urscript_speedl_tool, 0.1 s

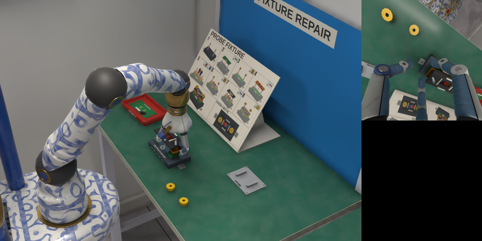R -11 1025 1233, -1 100 1, -51 -2 86, 45, tips 0 -30 146, 26 16 147, -28 16 147. Base. Camera 1131, 0 60 80, 100 0 0

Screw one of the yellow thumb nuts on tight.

speedl(in_tool([0.095, -0.232, 0.069, 0.00, 0.00, 0.00]), a=5)
rq_move(206)
set_thumb([0.000, 0.027, 0.000])
set_index([-0.015, -0.009, 0.005])
set_middle([0.020, -0.014, 0.004])
set_base([0.000, 0.000, 0.00])
